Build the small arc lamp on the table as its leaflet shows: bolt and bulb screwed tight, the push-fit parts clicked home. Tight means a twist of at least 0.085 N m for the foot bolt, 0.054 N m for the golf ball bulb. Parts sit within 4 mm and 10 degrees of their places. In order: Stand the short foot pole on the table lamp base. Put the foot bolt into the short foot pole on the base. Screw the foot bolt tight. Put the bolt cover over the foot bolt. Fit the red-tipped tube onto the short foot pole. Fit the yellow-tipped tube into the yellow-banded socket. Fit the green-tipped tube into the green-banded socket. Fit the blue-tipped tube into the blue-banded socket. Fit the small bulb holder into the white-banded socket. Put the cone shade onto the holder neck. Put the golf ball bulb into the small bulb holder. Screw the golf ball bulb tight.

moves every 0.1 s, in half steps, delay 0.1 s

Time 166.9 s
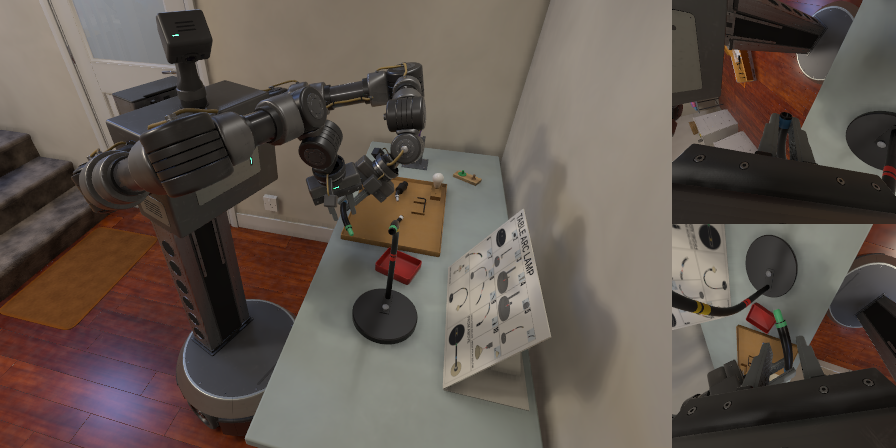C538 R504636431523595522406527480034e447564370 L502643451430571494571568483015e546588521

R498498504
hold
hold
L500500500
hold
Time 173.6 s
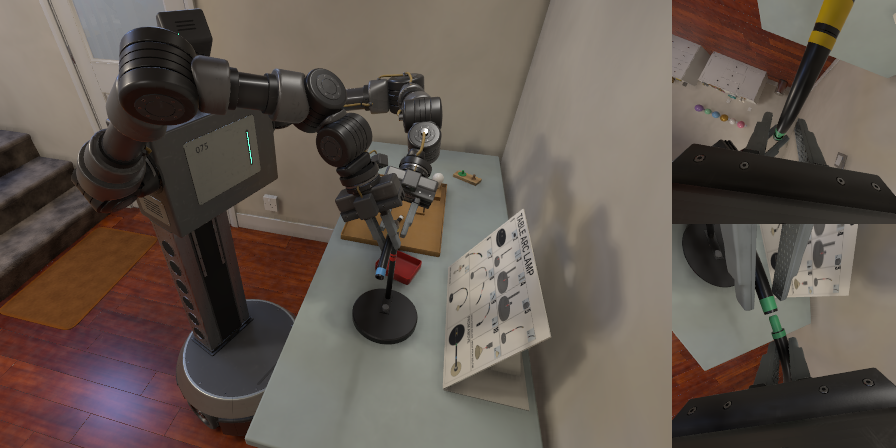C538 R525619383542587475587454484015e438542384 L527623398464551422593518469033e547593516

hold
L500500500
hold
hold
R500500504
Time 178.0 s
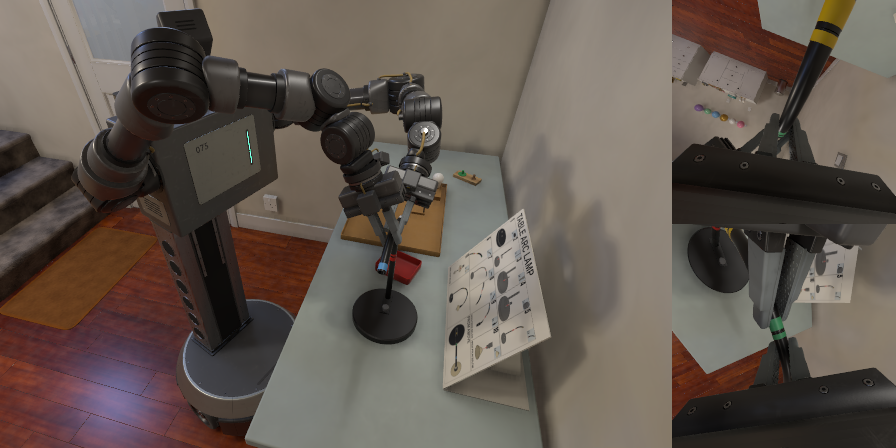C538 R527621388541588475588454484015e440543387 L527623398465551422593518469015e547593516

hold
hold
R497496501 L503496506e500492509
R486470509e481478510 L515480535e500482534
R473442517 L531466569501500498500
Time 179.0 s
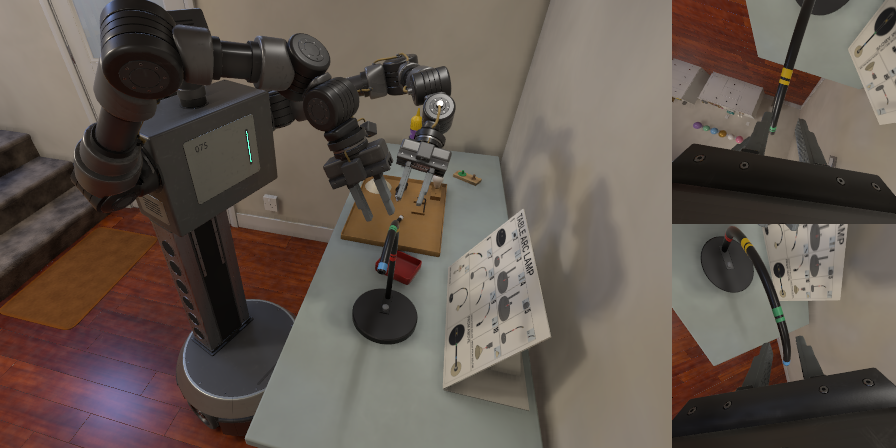C538 R520607392542587475587453484034e432535389 L540621424467563430594513467034e546585533

L550572615530510482493
L542574617527510483500
L536574621527510483500e487488545
L531578621527510483500e487492545
L528578619527508483500
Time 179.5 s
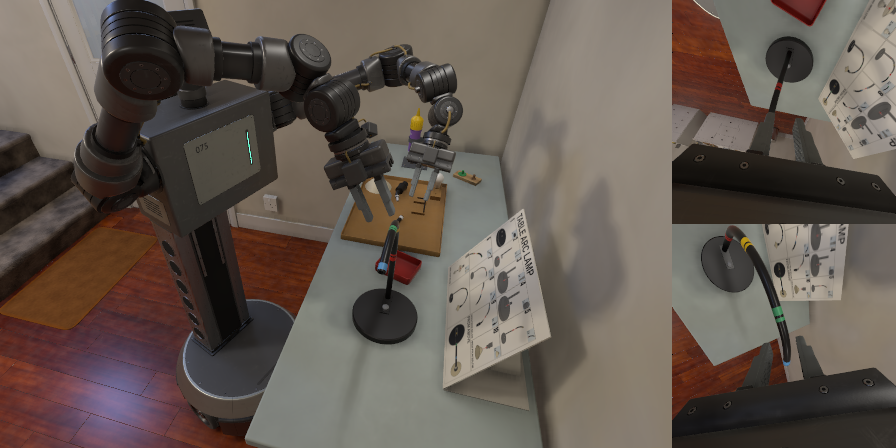C538 R520607391542587475587454484034e432535389 L551637450472580447592508462027e543582545

L522578616525508484500
L520580617525508484500
L514580618526508485500
L511580617525508486500
L506580616524508485500
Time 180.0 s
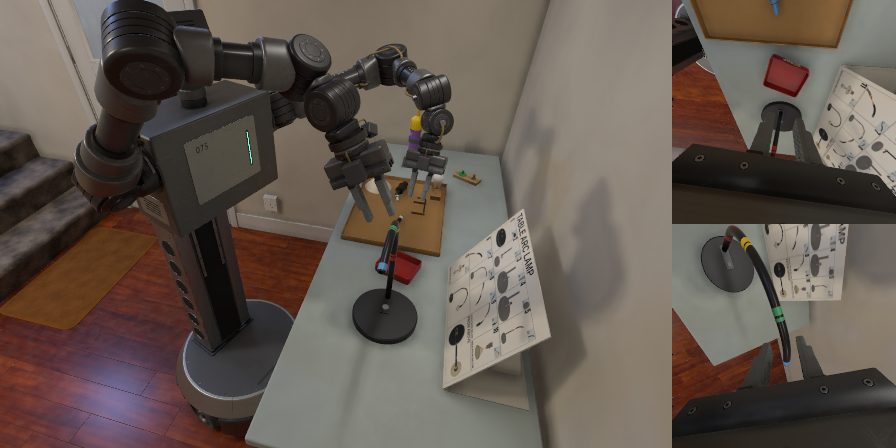C538 R520607391542587475587454484034e432535389 L556657479481593467590503457027e540585557

L503582615524508485500e485522546
L498586614524508485500
L495586608522508484500
L491592606521508486500
L490594599521506486500
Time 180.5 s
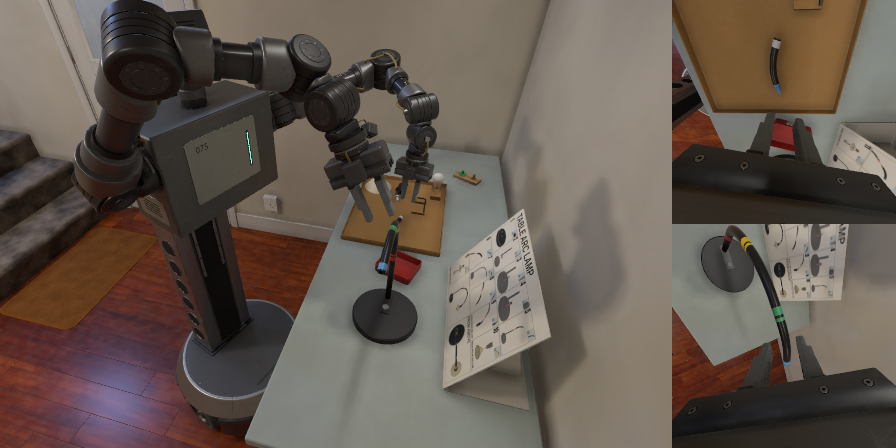C538 R520607391542587475587454484034e432535389 L557680510493599489587500451027e537592569

L490602583517504489500
L493606560514504491500e497554514
L496594534e502554505
L498570512e504542500
L499538502
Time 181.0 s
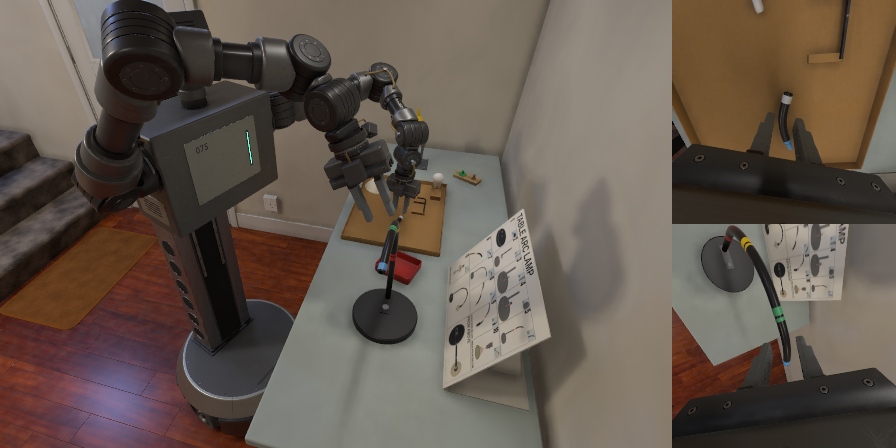C538 R520607391542587475587454484034e432535389 L555704526500600500585500448027e535605575

hold
hold
hold
hold
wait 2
L500518500
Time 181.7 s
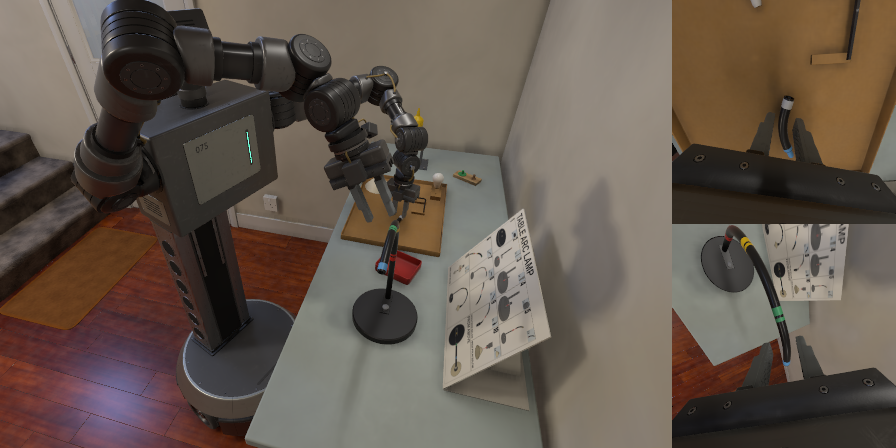C538 R520607391542587475587454484034e432535389 L555707526500600500585500448027e535607575

L502534501
L502542501
L503534499501500498473
L500520500
hold
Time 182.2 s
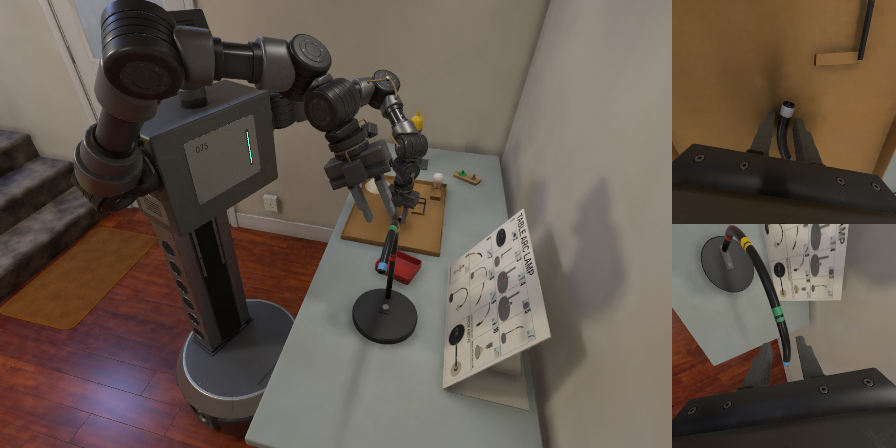C538 R520607391542587475587454484034e432535389 L556713526500600500585500448027e536610572

hold
R498502499503504499500 L499494502
R488508501513520498500 L500456500
R477514501526538493500 L497412494497500501500
R465520502537552490500 L482384470493496505500
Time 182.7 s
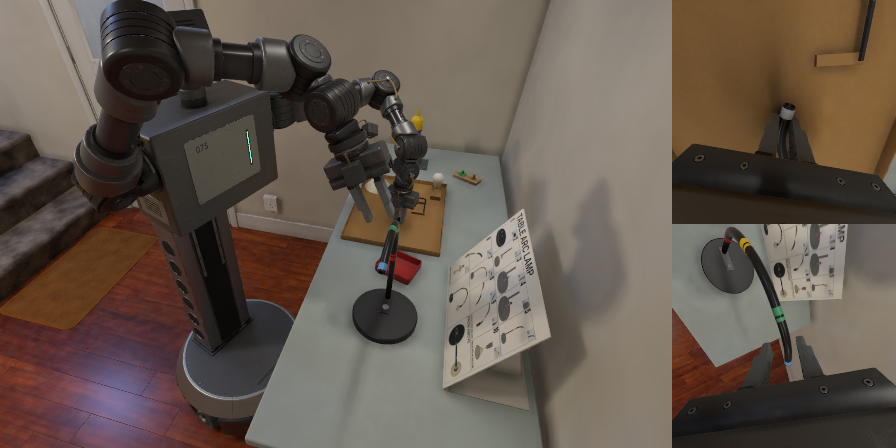C538 R520608391541588476586454479034e432535388 L556712526500600500585500448015e536609573

R459522501542558488500 L465384443488490510500
R459524501544560489500 L449400412484486514500e506462489
R463524501544560489500 L440420391479482518500e513466475
R464524504544562489500 L434432377475480521500e518472466
R464522504544562489500 L434436372474480520500
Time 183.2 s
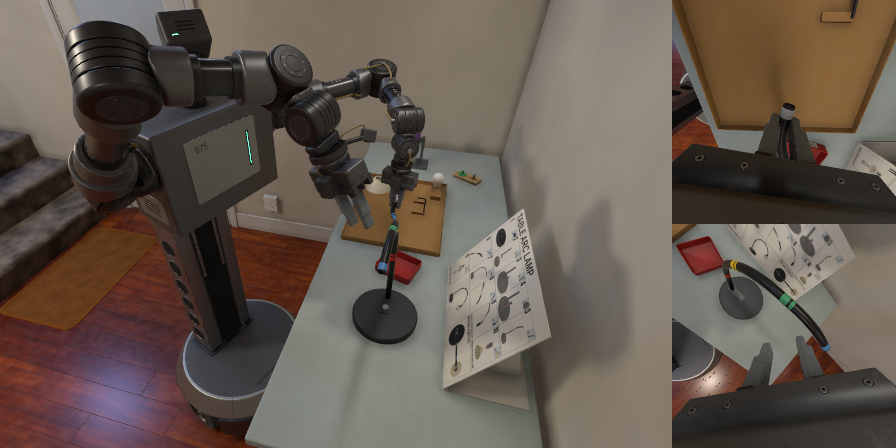C538 R510613392541590487559463428034e427540374 L547687511493599489589501455015e535600574

R464522504544560489500 L436440369474480520500
R465522502544560489500e468526445 L437444367474478520500
R465522502543560491500 L438448365471478521500
R465522502543560491500 L438450365471478521500e522496455
R470528505543560491500 L435450366470478523500e521496448
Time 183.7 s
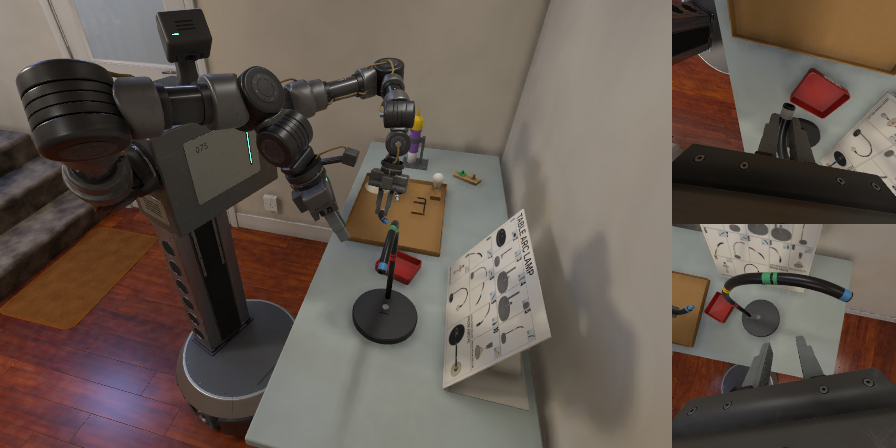C538 R502619393546589499510493401034e420546360 L531673479482592466595508471015e540597564

R478536502539554491500 L433450365471478521500
R501548503526536493500 L433450365471478521500
R520552501 L435452366470478523500
R521538502 L434452368467478523500
L434452368467476523500e517518412
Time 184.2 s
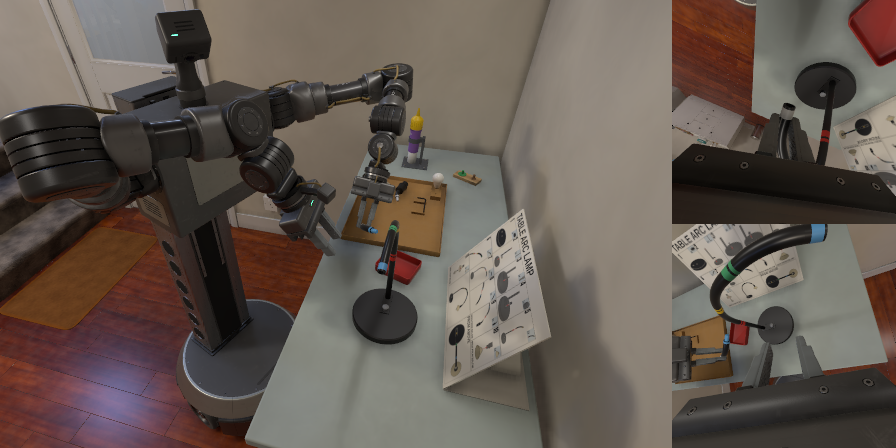C538 R499629393552585504475520405034e419556351 L515661447475578442597520486015e545598548

L433450370467474523500
L433450365466472525500
L441456364464472526500
L454462369461470527500
L469470388465474524500e493570415
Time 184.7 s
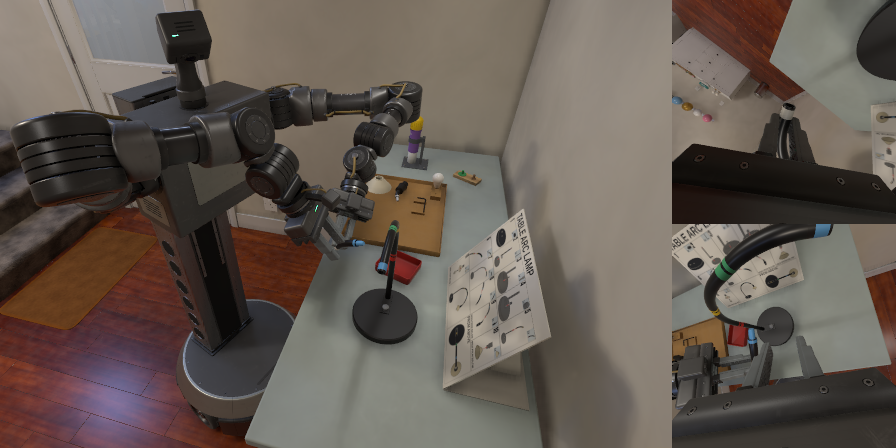C538 R500630393552585504475519405034e420557351 L499650415477554419593537498015e549605524

L481478415474478520500e493560437
L490488451485486512500
L494496481493494505500
hold
hold
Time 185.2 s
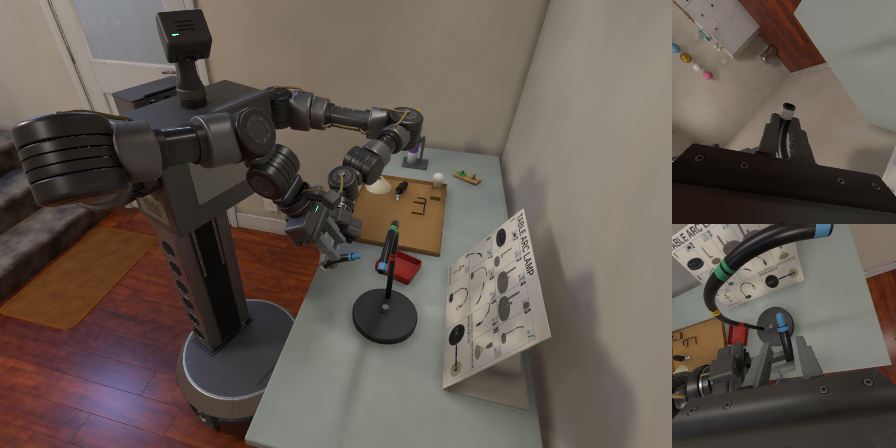C538 R500631393552585504475519405034e420557351 L494645397484535407587550504015e547617511

hold
hold
hold
hold
R507512499499502497500
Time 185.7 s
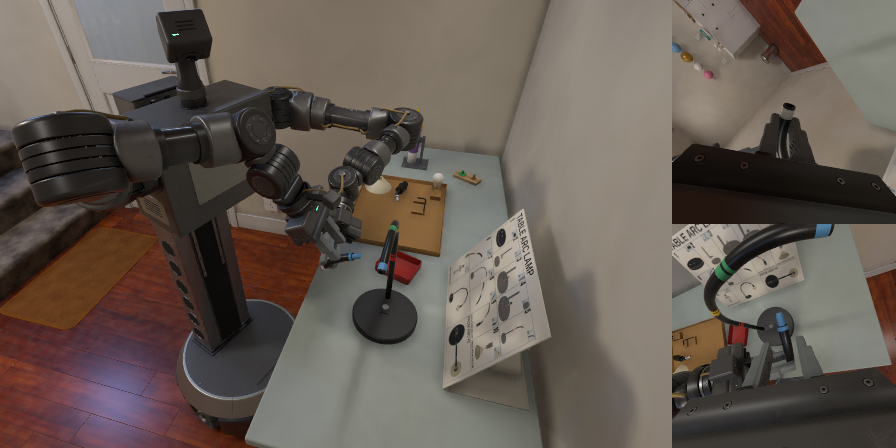C538 R501631394552585504475519405034e420557351 L495645397484534407587550504015e547617511

R514522499500502496500
R517530498
R519530499499500497500
R516526499
R512520502498500499466
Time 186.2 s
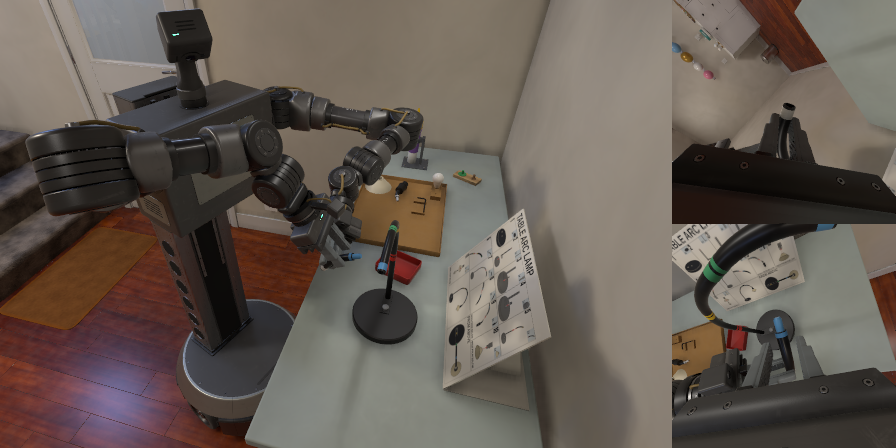C538 R504636393554584503474520405034e423560350 L495645397484534407587550504015e547617511

hold
hold
hold
hold
R500500500
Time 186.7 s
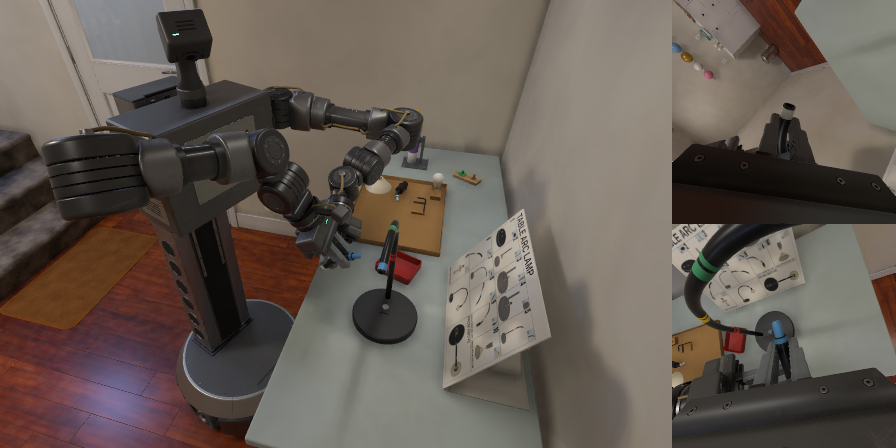C538 R505638393554584503475519405015e426562351 L495645397484534407587550504015e547617511

R500500500 L500500500500500500518
hold
hold
hold
L501498503
